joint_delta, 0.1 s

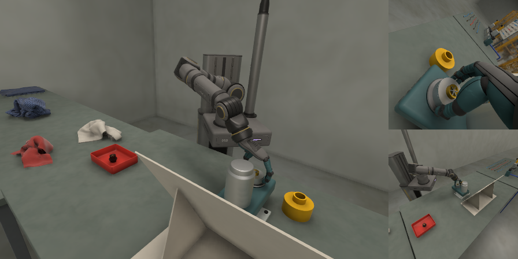R joints 77 64 80 108 -53 38 -23, 505 -41 945, 0 0 -100, 76 65 0, 58, tips 13 4 105, 18 75 106, 4 74 105. Torso joints 578. Base. Camera 1006 -305 1308, -91 13 -38, 13 99 3

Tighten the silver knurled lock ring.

R500500500500500500500493t500503500i500496500m500494500 B500500500
